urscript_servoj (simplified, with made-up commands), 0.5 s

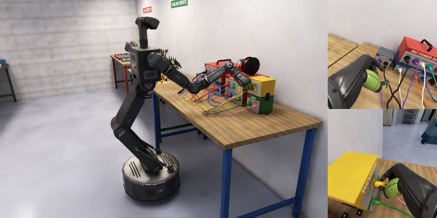R joints 46 18 1 72 -22 -84 92, 650 -464 982, 57 -3 -82, -7 -100 -1, 2, tips 12 36 123, 17 60 126, 7 46 62, -10 43 56, -22 42 51. L joints 34 100 -54 121 37 -13 118, 460 357 1027, 42 -66 -62, -85 -53 -1, 18, tips 15 -23 124, 16 -70 125, 6 -43 74, -10 -40 66, -22 -39 59. Torso joints 446. Base. Camera -477 -1789 1457, 31 89 -34, 94 -35 -5
right: servoj([0.8026, 0.3112, 0.0119, 1.2609, -0.3772, -1.4665, 1.6038])
right: rq_move(250)
right: set_thumb([0.012, 0.036, 0.123])
right: set_index([0.017, 0.060, 0.126])
right: set_middle([0.007, 0.046, 0.062])
right: set_ring([-0.010, 0.043, 0.056])
right: set_little([-0.022, 0.042, 0.051])
left: servoj([0.5886, 1.7435, -0.9426, 2.1184, 0.6495, -0.2276, 2.0668])
left: rq_move(206)
left: set_thumb([0.015, -0.023, 0.124])
left: set_index([0.016, -0.070, 0.125])
left: set_middle([0.006, -0.043, 0.074])
left: set_ring([-0.010, -0.040, 0.066])
left: set_little([-0.022, -0.039, 0.059])
set_torso([0.446])
set_base([0.000, 0.000, 0.0000])

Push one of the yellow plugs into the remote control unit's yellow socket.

right: servoj([0.8206, 0.3039, 0.0046, 1.2282, -0.3794, -1.4486, 1.6113])
right: rq_move(255)
right: set_thumb([0.021, 0.068, 0.107])
right: set_index([0.022, 0.027, 0.107])
right: set_ring([-0.010, 0.044, 0.055])
right: set_little([-0.021, 0.042, 0.051])
left: servoj([0.5840, 1.7411, -0.9375, 2.1156, 0.6552, -0.2282, 2.0612])
left: set_index([0.015, -0.070, 0.125])
left: set_little([-0.021, -0.039, 0.058])
